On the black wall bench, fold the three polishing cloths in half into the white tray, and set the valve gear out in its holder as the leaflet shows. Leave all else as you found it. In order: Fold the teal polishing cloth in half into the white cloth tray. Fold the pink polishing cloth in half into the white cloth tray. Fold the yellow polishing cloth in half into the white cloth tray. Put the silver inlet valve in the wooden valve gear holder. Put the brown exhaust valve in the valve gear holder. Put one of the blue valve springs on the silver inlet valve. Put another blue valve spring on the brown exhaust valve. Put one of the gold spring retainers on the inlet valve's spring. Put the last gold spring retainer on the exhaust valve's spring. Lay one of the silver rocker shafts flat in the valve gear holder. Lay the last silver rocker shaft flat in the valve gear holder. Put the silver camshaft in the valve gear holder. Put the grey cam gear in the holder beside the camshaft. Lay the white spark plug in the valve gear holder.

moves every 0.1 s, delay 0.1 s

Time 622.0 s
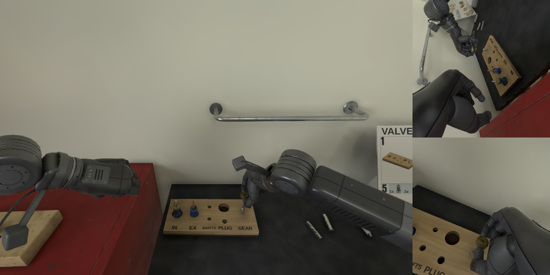C529 R524605352470595501506501600010t517528606i518562608m506544567r490542560l478541554e600573280 L449582337497582557400500495009t515470624i515436626m507456574r490460566l479461560e367558264 E509520

R485497498501486500500
R485498498500486500500
R485498498500487500500
R485498498500487500500
R485498498500486501500
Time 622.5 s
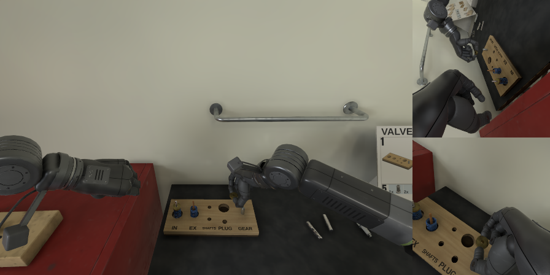C529 R516604351471595494482501598010t517528606i518562608m506544567r490542560l478541554e597572282 L449583337497582557400500495009t515470624i515436626m507456574r490460566l479461560e367559264 E509520

R485497498500486501500
R485497498500486500500
R484497498501486500500
R484497498501486500500
R484498498500486500500
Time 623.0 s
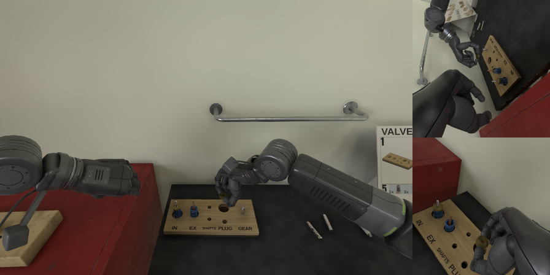C529 R508604351473595487459501591010t517528606i518562608m506544567r490542560l478541554e592572286 L449583337497582557400500495009t515470624i515436626m507456574r490460566l479461560e367558264 E509520

R485498498500486500500
R485498498500486500500
R484498498500487501500
R483498498500488501500
R481499498500491500500
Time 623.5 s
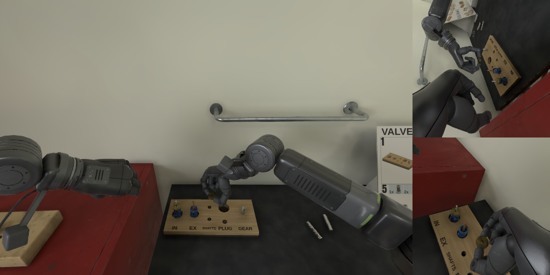C529 R500603350477595481438501579010t517528606i518562608m506544567r490542560l478541554e584573289 L449583337497582557400500495009t515470624i515436626m507456574r490460566l479461560e367558264 E509520

R478501499500495500500e481497507
R477503499
R481503499
R485502499501500500500
hold
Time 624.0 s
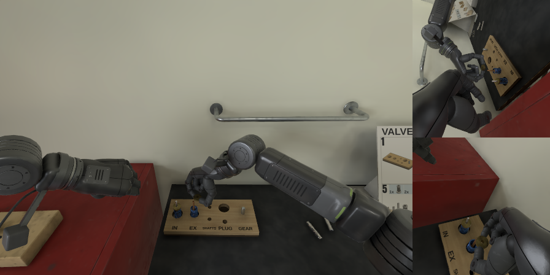C529 R490604350478595479432501573010t517528606i518562608m506544567r490542560l478541554e576572292 L449583337497582557400500495009t515470624i515436626m507456574r490460566l479461560e367558264 E509520

R498500499
hold
hold
R500499499
R500500500
R500501500
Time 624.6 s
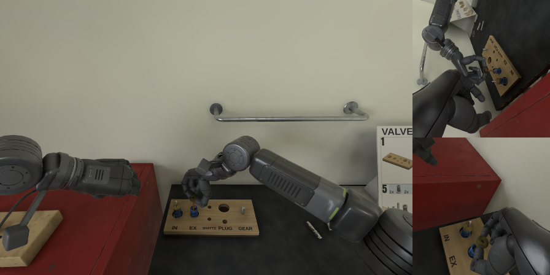C529 R488605350478595479432500573010t517528606i518562608m506544567r490542560l478541554e574573293 L449583337497582557400500495009t515470624i515436626m507456574r490460566l479461560e367558264 E509520

R500501499
hold
hold
R500499499
hold
hold
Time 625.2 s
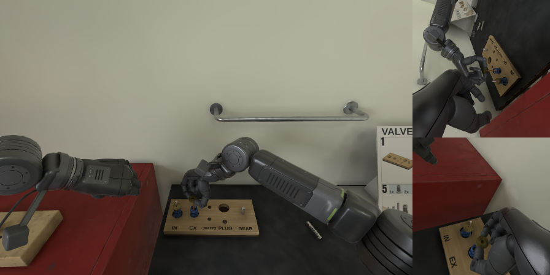C529 R487606350478595479432500573010t517528606i518562608m506544567r490542560l478541554e574573293 L449583337497582557400500495009t515470624i515436626m507456574r490460566l479461560e367558264 E509520

R501499499
R501500499
R501501499
hold
R501500499
R501500499
hold
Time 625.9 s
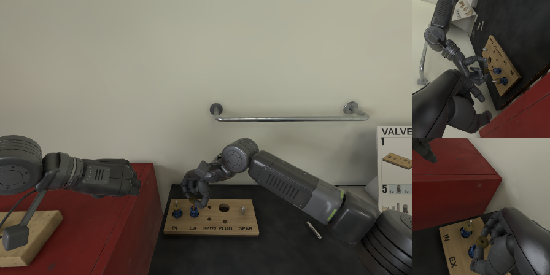C529 R487607350478595479432500573010t517528606i518562608m506544567r490542560l478541554e574573293 L449583337497582557400500495009t515470624i515436626m507456574r490460566l479461560e367558264 E509520

R501500499
R501500499
hold
R501500499
hold
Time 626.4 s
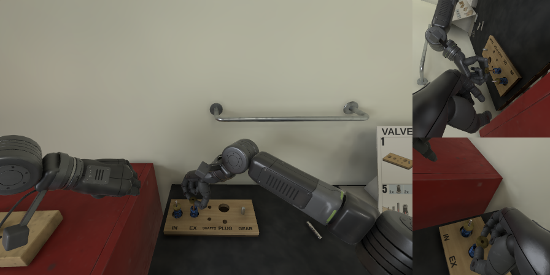C529 R487607350478595479432500573010t517528606i518562608m506544567r490542560l478541554e574574293 L449583337497582557400500495009t515470624i515436626m507456574r490460566l479461560e367558264 E509520

R500500499
R500500499
hold
R501500499
R501500499
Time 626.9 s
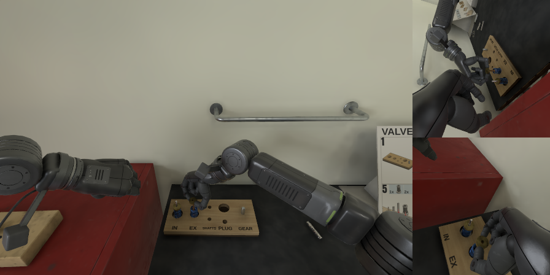C529 R487608350478595479432500573010t517528606i518562608m506544567r490542560l478541554e573574293 L449583337497582557400500495009t515470624i515436626m507456574r490460566l479461560e367558264 E509520

hold
R501500499
hold
R501500498
hold
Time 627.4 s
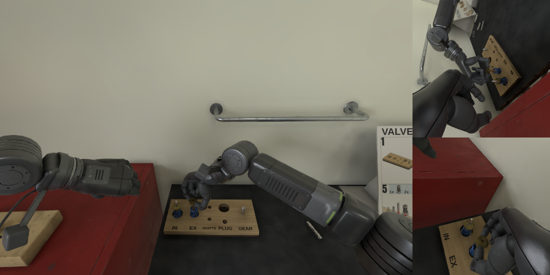C529 R487609350478595479432500573010t517528606i518562608m506544567r490542560l478541554e573575292 L449583337497582557400500495009t515470624i515436626m507456574r490460566l479461560e367558264 E509520

hold
hold
R501500499
R501501499
R501503499
R501504499
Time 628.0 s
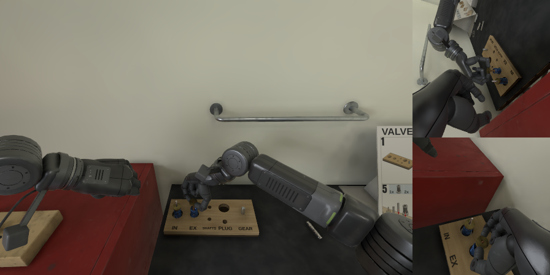C529 R487609350478595479432500573010t517528606i518562608m506544567r490542560l478541554e574575292 L449583337497582557400500495009t515470624i515436626m507456574r490460566l479461560e367558264 E509520

R501504499
R500504499
R500504499
R500504499
R501503499
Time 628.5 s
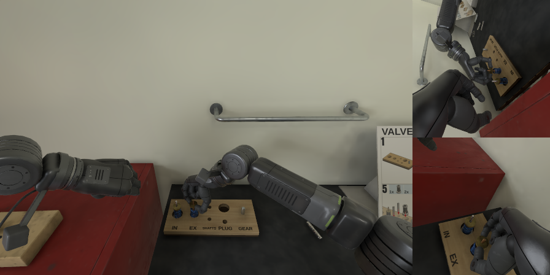C529 R487612350478595479432500573010t517528606i518562608m506544567r490542560l478541554e573576292 L449583337497582557400500495009t515470624i515436626m507456574r490460566l479461560e367558264 E509520

R501502499
R501501499
R501501499
hold
R501500499
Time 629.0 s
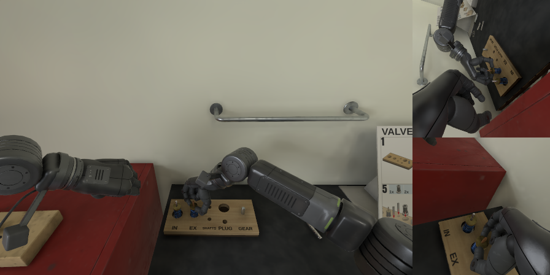C529 R487613350478595479432500573010t517528606i518562608m506544567r490542560l478541554e573577292 L449583337497582557400500495009t515470624i515436626m507456574r490460566l479461560e367558264 E509520

hold
hold
Ri500498500
Rt500501500i500499500
Rt500499500i500501500
Rt500498500i500502499
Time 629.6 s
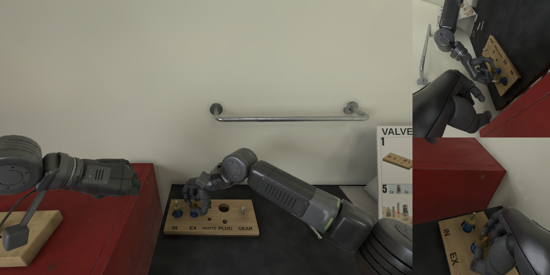C529 R487614350478595479432500573010t517528606i518563608m506544567r490542560l478541554e573577292 L449583337497582557400500495009t515470624i515436626m507456574r490460566l479461560e367558264 E509520

Rt500497500i500502499
Rt500496500i500503500
Rt499496500i499506500m500500503r500500502l500500502
Rm500500505l501498503
Rm500500505r500500503
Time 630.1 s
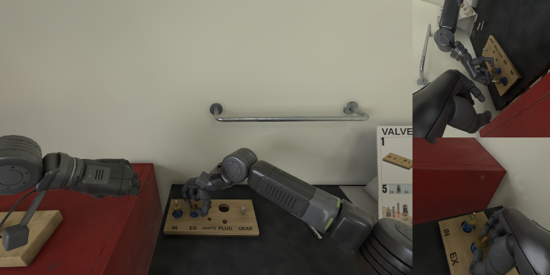C529 R487614350478595479432500573017t517524606i517567608m506544568r490542560l478541555e573577292 L449583337497582557400500495009t515470624i515436626m507456574r490460566l479461560e367558264 E509520

Rl501499503
Rm500500502r500500502l500500502
Rr500500502
Rl500500501
Rr500499501
hold
R500498499r500499501
R501495499
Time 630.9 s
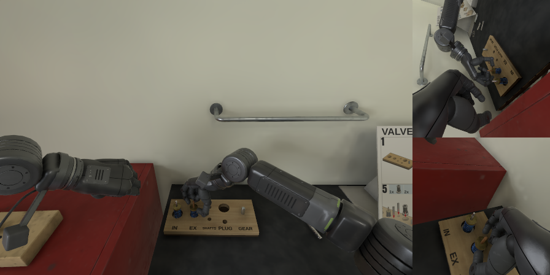C529 R487614350478595479432500573020t517523606i517571607m506544574r490541565l479539559e573577292 L449583337497582557400500495009t515470624i515436626m507456574r490460566l479461560e367558264 E509520

R501490499
R501484499
R502481498
R505480498t500501500
R508482497t501500500
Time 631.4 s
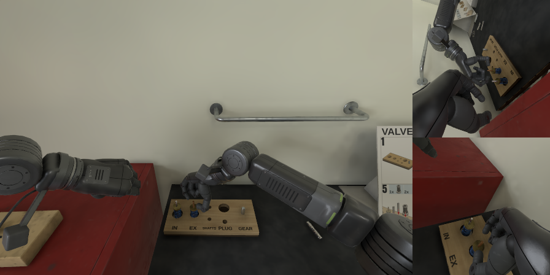C529 R488608350478595479432500573020t517523606i517571607m506544574r490540566l479539559e574575292 L449583337497582557400500495009t515470624i515436626m507456574r490460566l479461560e367558264 E509520

R512482497t500502499i500497499m500500499r500500499l500500499e509489500
R514484496t500501500i500499500m500500501r500500501l501500500
R512487496t500502500i500498500m500500499r499500500
R509491497t500501501i500501501m500500501r500500501l500500501
R505494498
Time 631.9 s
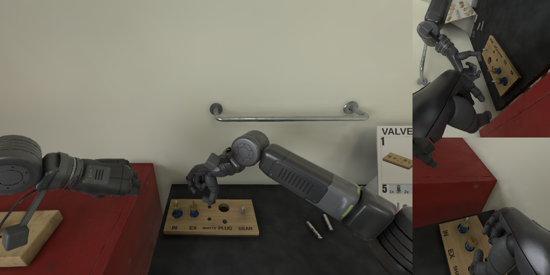C529 R493601349478595479432500573017t517524606i517569607m506544574r490540566l479539559e578571292 L449583337497582557400500495009t515470624i515436626m507456574r490460566l479461560e367558264 E509520

hold
hold
hold
R495498500499499500500t500499500
R489497500499497501500t500497500i500502500
R480496501499496501500
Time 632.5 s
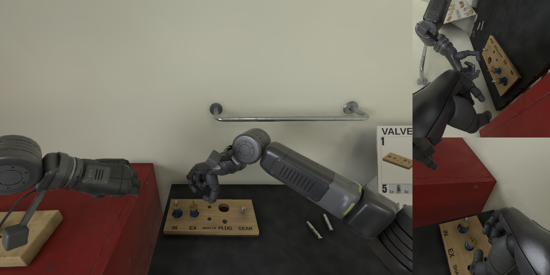C529 R492600349478595478431501573017t517524607i517570608m506544574r490540566l479539560e578570292 L449583337497582557400500495009t515470624i515436626m507456574r490460566l479461560e367558264 E509520

R475496502499495501500
R471495502499494501500t500498500i500502500
R472494502499494502500t500498500i500502500
R477495502499495502500t499498500i499502500
R484496501500497501500
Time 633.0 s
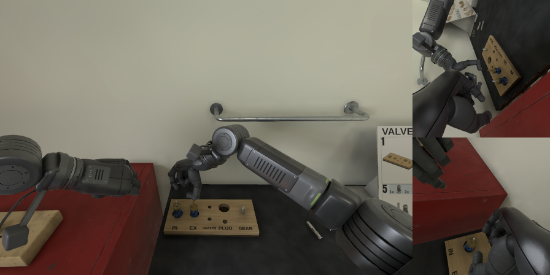C529 R479598350478594474425501566023t517521607i517573608m506544574r490540566l479539560e566569295 L449583337497582557400500495009t515470624i515436626m507456574r490460566l479461560e367558264 E509520

R491498500t500499500
R497498499500499500500
hold
hold
hold
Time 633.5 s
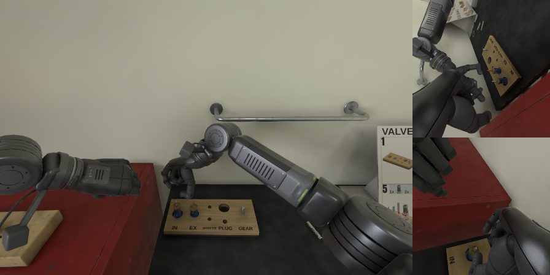C529 R476597351479594473423501564024t516520607i516574608m506544574r490540566l479539560e560568296 L449583337497582557400500495009t515470624i515436626m507456574r490460566l479461560e368558264 E509520

Rt500499501i500502502
Rt501495508i499508510
Rt501485516i498519516
Rt500475515i499524513
R501499499t499476507i500518505
Rt499485501i501511499
Rt499493499
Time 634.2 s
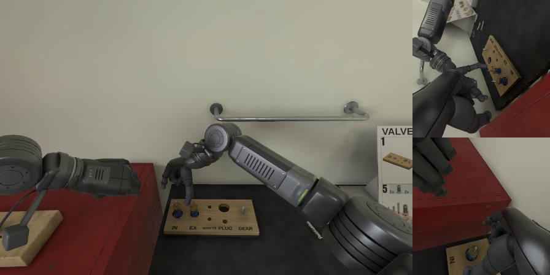C529 R476597351479594473423501564062t517495624i514601625m506544574r490540566l479539560e560568296 L449583337497582557400500495009t515470624i515436626m507456574r490460566l479461560e367558264 E509520

hold
Rt499498500
Rt499504501i500498501
R501500499i500495501
R501501499t500506501i500496501
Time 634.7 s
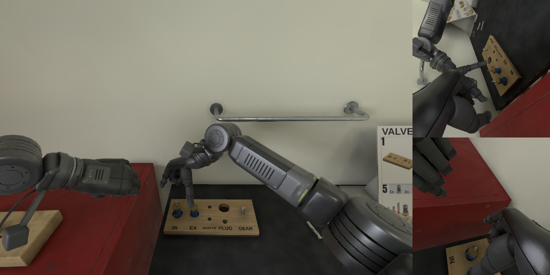C529 R476597351479594473423501564071t515488623i515605624m506544574r490540566l479539560e560568296 L449583337497582557400500495009t515470624i515436626m507456574r490460566l479461560e367558264 E509520

R501502499t500505501i500494501
R501503499t500506500i500493500
R501504499501501500500t500508500
R501505499t500507499i500495500
R501504499t500507499i500494500
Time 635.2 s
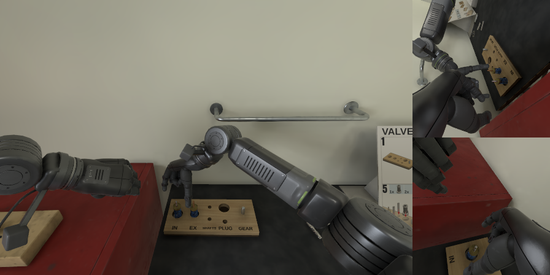C529 R476599351479594474423501564054t515500625i515594625m506544574r490540566l479539560e560569296 L449583337497582557400500495009t515470624i515436626m507456574r490460566l479461560e368558264 E509520

R501504499500500501500t500504499i500493500
R501504499t500504500i500494500
R501505499t500505500i500494500
R500504499t500505500i500494500
R500504499t500504500i500494500
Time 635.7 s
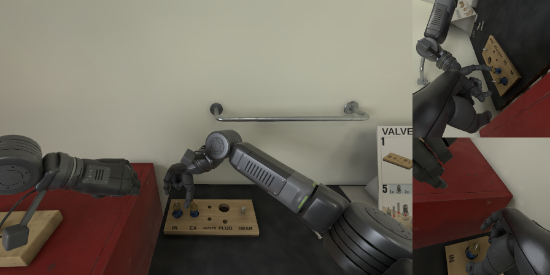C529 R476602351478594474423500564042t515508624i515585625m506544574r490540566l479539560e561571295 L449583337497582557400500495009t515470624i515436626m507456574r490460566l479461560e367558264 E509520

R500504499t500504500i500495500
R501505499t500504500i500495500
R501505499i500496500e500499500
R501504499t500504500i500497500
R501504499t500504500
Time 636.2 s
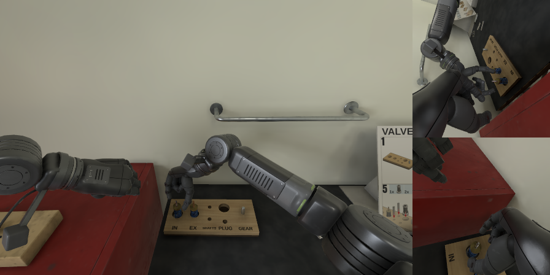C529 R476605351478594474423500564031t515514624i515577625m506544574r490540566l479539560e561573295 L449583337497582557400500495009t515470624i515436626m507456574r490460566l479461560e367558264 E509520

R501504499t500504500i500498500
R501504499t500501500i500498500l500500499
R501504499t500505499i500494499m500500497r500500497l500500498
R501505498t500499500i500501500m500500499r499500500l501500500
R501505498t500504500i500497500r500500499l501500500
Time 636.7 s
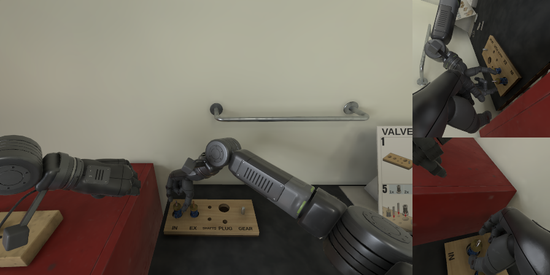C529 R476608351478594474424500564025t515519624i515573625m506544574r490540566l478539559e561573295 L449583337497582557400500495009t515470624i515436626m507456574r490460566l479461560e367558264 E509520

R501504499t500500501i500501501m500500502r500500501l500500501
R500504499t500502500i500498500m500500501
R500503499t500507499i500493499m500500498r500500498l500500498
R500502499t500501500i499500500m500500501r500500501l501500500
R501501499i500502500m500500501r500500501l500500501
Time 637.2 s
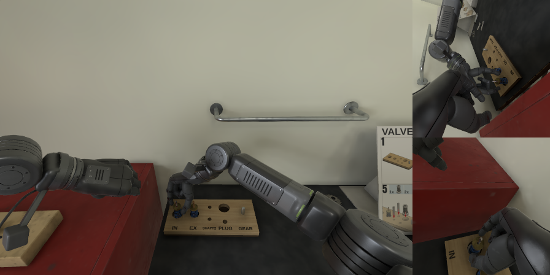C529 R476610351478594474423500564020t515522624i515570625m506543573r490540565l478539559e561575295 L449583337497582557400500495009t515470624i515436626m507456574r490460566l479461560e367558264 E509520

Rl500500501
Ri500501500
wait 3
R501500499
R501502499
R501504498
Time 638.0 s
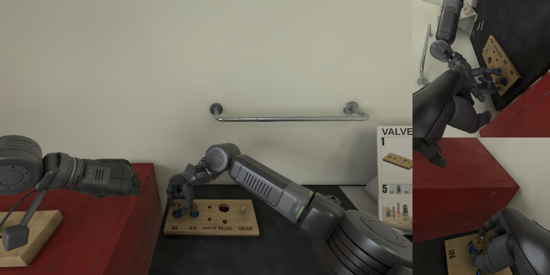C529 R476611351478594474423500564021t515522624i515572625m506543574r490540566l479539560e561575294 L449583337497582557400500495009t515470624i515436626m507456574r490460566l479461560e367558264 E509520

R501505498
R501504498
R501502499
hold
R500500499
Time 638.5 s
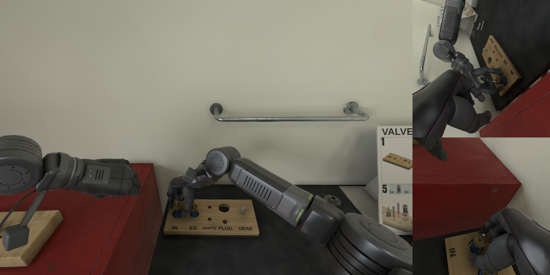C529 R476614351478594474424500564021t515522624i515572625m506543574r490540566l479539560e561577294 L449583337497582557400500495009t515470624i515436626m507456574r490460566l479461560e367558264 E509520

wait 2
R501498499
hold
R499498500
R498499501
R497499502
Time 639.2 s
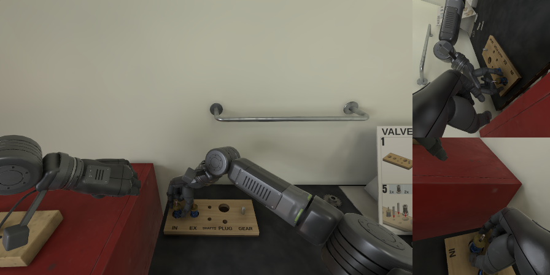C529 R475614351478594474423500564021t515522624i515572625m506543574r490540566l479539560e561577294 L449583337497582557400500495009t515470624i515436626m507456574r490460566l479461560e367558264 E509520

hold
R499498500e497495501
R500498500e499493502
R500498500e499492502
R500499500e498494502
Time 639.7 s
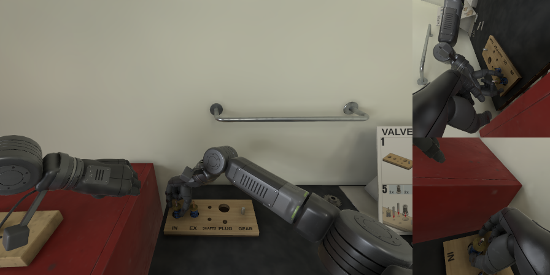C529 R474614352478594474423500564021t515522624i515572625m506543574r490540566l479539560e559575295 L449583337497582557400500495009t515470624i515436626m507456574r490460566l479461560e367558264 E509520

Re498494501
R500499499
R500499499
hold
hold
Rt500499500i500501500
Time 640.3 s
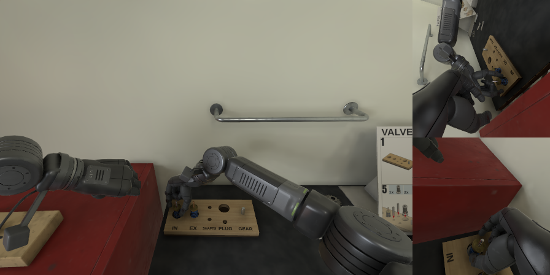C529 R474614353478594474423500564021t515521624i515572625m506543574r490540566l479539560e559573295 L449583337497582557400500495009t515470624i515436626m507456574r490460566l479461560e368559264 E509520

R502498498
R504499496
R505499496
R505499496
hold
hold
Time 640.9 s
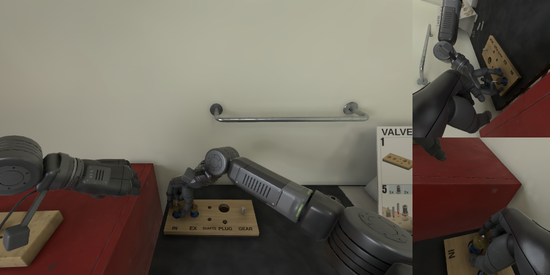C529 R475614351478594474423500564023t515521624i515573625m506543574r490540566l479539560e561574295 L449583337497582557400500495009t515470624i515436626m507456574r490460566l479461560e367559264 E509520

hold
R501492499
R501483499
R501471499
R502466498t500499500i500501500
R506466497501499499500e505480502
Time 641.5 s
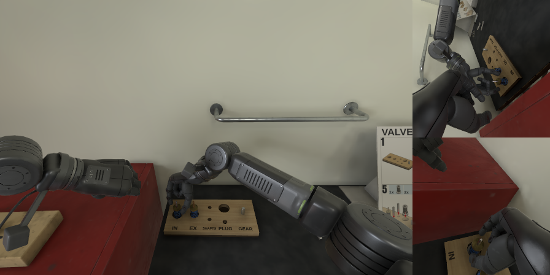C529 R475609351478594474424500564023t515521624i515573625m506543574r490540566l479539560e561571295 L449583337497582557400500495009t515470624i515436626m507456574r490460566l479461560e367559264 E509520

R512472496503498498500t500498500i500502500
R522482494505496497500
R531491492507494496500t500497500i500502500
R537496491508494495500
R538498490508494495500t500497500i500502500
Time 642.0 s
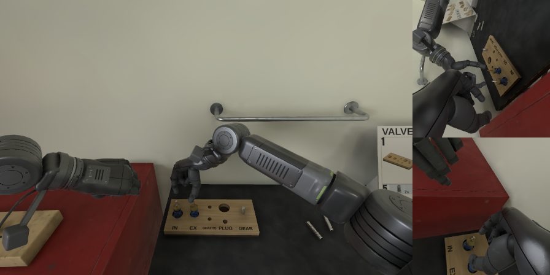C529 R483597349483596479420499561026t515519624i515575625m506543574r490540566l479539560e569565295 L449583337497582557400500495009t515470624i515436626m507456574r490460566l479461560e368558264 E509520

R537498490508494495500i500502500e532497491
R536498490508493496500t500498500i500502500e531497490
R536497491508493496500t500498500i500502500e531497488
R537499491508493495500t500498500i500502500
R537498491508494495500t500498500i500503500
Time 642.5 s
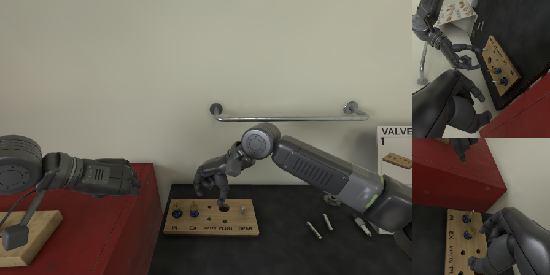C529 R501597346492599492414497551031t515515624i515578625m506543574r490540566l479539560e586564290 L449583337497582557400500495009t515470624i515436626m507456574r490460566l479461560e367558264 E509520

R537498490508494495500t500498500
R537498490508494495500t500497500i500502500
R537498490509493495500i500502500
R537498491509493495500t501497500i500503500
R536498491508494495500e525498481
